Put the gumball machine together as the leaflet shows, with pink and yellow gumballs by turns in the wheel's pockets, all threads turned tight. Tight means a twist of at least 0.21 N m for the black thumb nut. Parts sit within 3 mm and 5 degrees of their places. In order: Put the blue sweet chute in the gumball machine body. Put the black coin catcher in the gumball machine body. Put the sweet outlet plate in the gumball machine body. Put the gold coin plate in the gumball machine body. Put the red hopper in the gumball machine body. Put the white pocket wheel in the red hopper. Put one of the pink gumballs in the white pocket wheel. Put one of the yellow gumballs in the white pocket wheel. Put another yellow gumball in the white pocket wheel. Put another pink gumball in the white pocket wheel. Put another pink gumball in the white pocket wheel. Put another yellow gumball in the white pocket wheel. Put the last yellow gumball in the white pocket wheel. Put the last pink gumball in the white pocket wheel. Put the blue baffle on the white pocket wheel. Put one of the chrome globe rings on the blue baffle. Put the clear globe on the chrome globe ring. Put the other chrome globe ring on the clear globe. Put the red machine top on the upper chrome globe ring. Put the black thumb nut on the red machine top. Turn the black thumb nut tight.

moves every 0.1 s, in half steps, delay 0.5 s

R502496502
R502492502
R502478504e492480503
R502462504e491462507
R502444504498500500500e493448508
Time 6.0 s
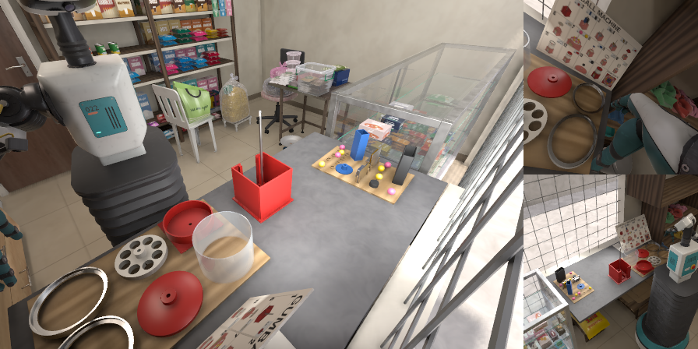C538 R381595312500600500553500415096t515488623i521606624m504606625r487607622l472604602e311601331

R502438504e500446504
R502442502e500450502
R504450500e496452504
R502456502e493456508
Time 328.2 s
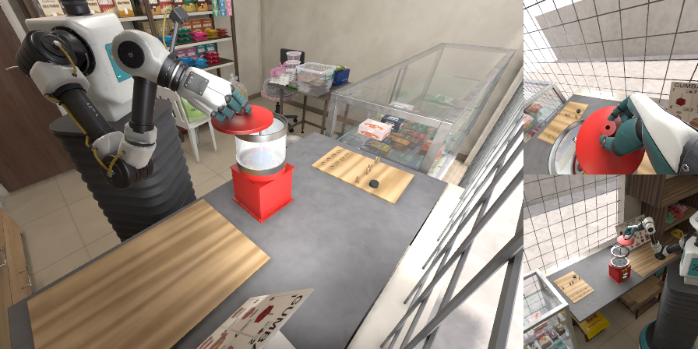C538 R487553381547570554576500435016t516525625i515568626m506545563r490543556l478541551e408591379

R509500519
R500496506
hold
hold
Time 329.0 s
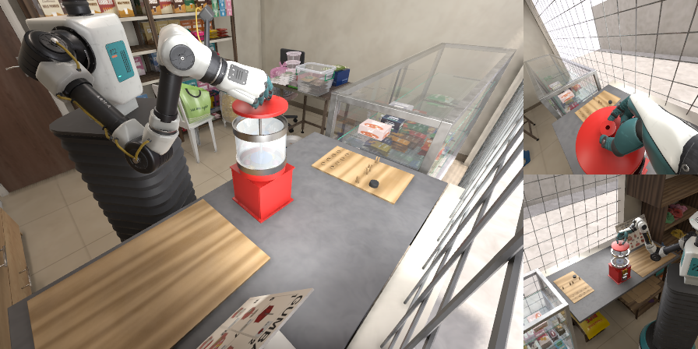C538 R497554400522570568595500469016t516525625i515568626m506545563r490543556l478541551e419587389

R496496504
hold
Rt501518495
hold
R498496502
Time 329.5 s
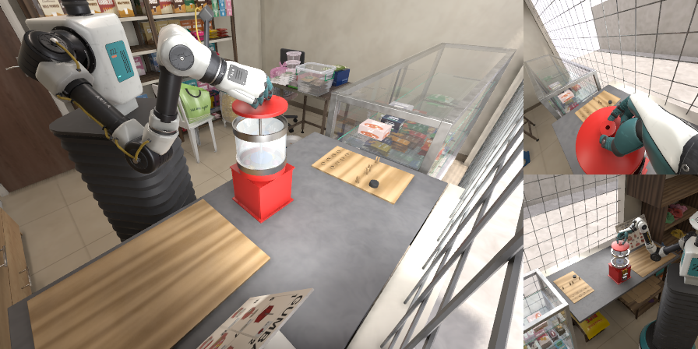C538 R497554400522570568595500469016t516525625i515568626m506545563r490543556l478541551e419587389

R498500502
R500506502
R500508502500500502500
R498508504
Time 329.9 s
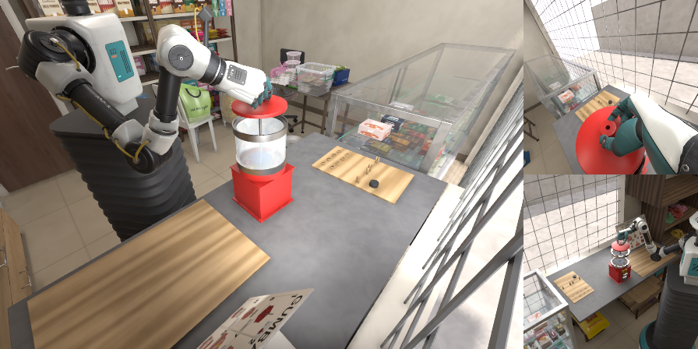C538 R496554400522570568595500469016t515525624i515568626m506545563r490543556l478541551e419587389

R498508504
R498508504
R498508502
R498508502
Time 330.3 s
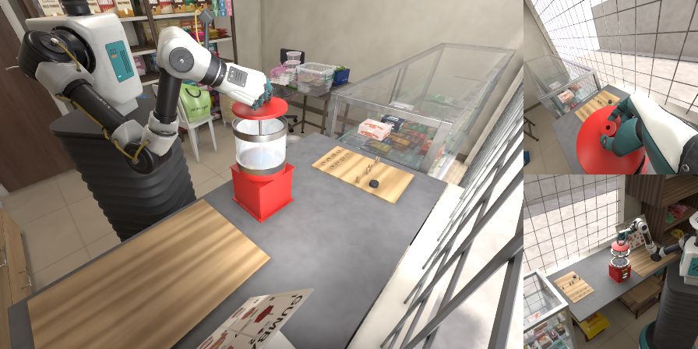C538 R497555400522570568595500469016t515525624i515568626m506545563r490543556l478541551e418588389

R498506502
hold
hold
Rt503518495
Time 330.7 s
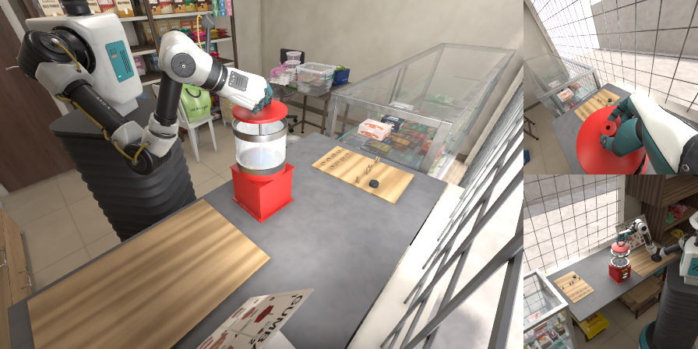C538 R497558400522570568595501469016t515525624i515568626m506545563r490543556l478541551e417589390

hold
R498496504
R498504504
R498512504
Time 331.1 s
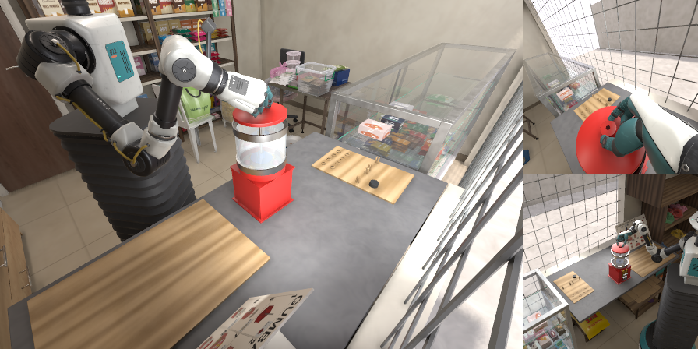C538 R497559400522570568595501469016t515525624i515568626m506545563r490543556l478541551e416590390

R498520504
R498520506
R496514506
R496506504
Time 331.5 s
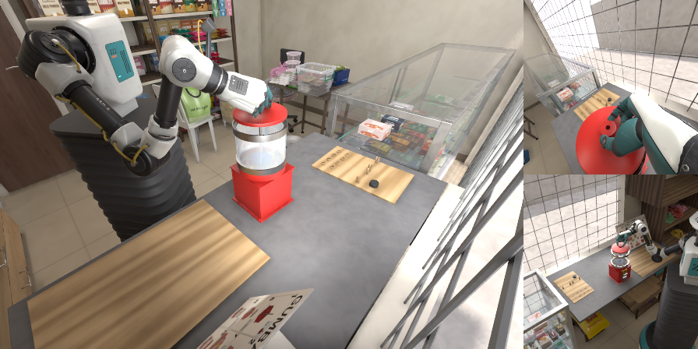C538 R497560400522570568595501469016t515525624i515568626m506545563r490543556l478541551e416590390

R496502500
R498498498
R500498498
R504498500
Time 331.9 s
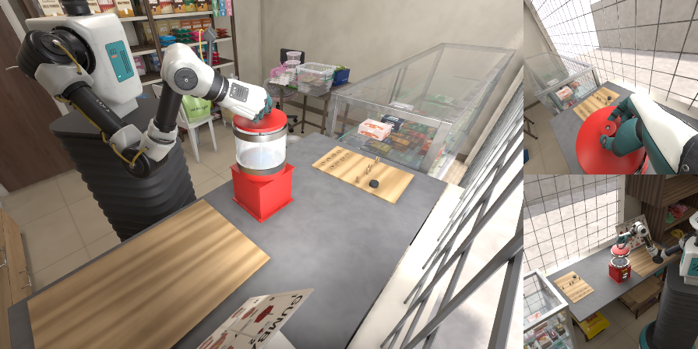C538 R496564400522570568595501469016t515525624i515568626m506545563r490543556l478541551e413593391

R504498504
R502496506
R497498508
R496498506
